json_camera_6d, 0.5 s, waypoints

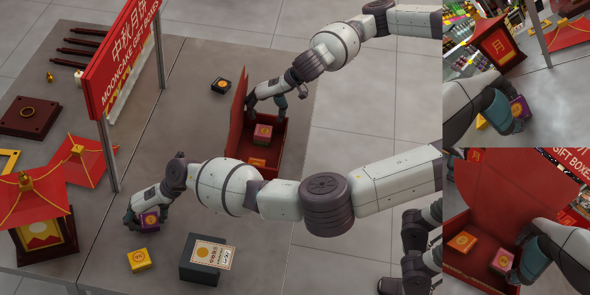R 152 -108 1912, -1 68 73, -97 -18 15, 69, tips 22 13 153, 30 102 155, 5 103 155. L -219 222 1716, -1 68 73, 98 -15 14, 53, tips 21 -22 153, 30 -96 155, 6 -96 154. Base. Camera 2246, 0 -68 -74
{"right": {"position": [0.152, -0.108, 1.912], "rotation": [-0.230, 0.712, -0.664, -0.973, -0.176, 0.148], "gripper": 0.069, "thumb": [0.022, 0.013, 0.153], "index": [0.030, 0.102, 0.155], "middle": [0.005, 0.103, 0.155]}, "left": {"position": [-0.219, 0.222, 1.716], "rotation": [-0.204, -0.720, 0.664, 0.979, -0.146, 0.142], "gripper": 0.053, "thumb": [0.021, -0.022, 0.153], "index": [0.030, -0.096, 0.155], "middle": [0.006, -0.096, 0.154]}, "base": [0.000, 0.000, 0.000]}

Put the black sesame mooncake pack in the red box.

{"right": {"position": [0.190, -0.220, 2.002], "rotation": [-0.330, 0.692, -0.642, -0.944, -0.246, 0.220], "gripper": 0.075, "thumb": [0.022, 0.010, 0.153], "index": [0.030, 0.105, 0.154], "middle": [0.005, 0.105, 0.155]}, "left": {"position": [-0.105, 0.159, 1.701], "rotation": [-0.094, -0.730, 0.676, 0.996, -0.064, 0.069], "gripper": 0.039, "thumb": [0.021, -0.031, 0.152], "index": [0.030, -0.090, 0.154], "middle": [0.006, -0.093, 0.154]}, "base": [0.000, 0.000, 0.000]}
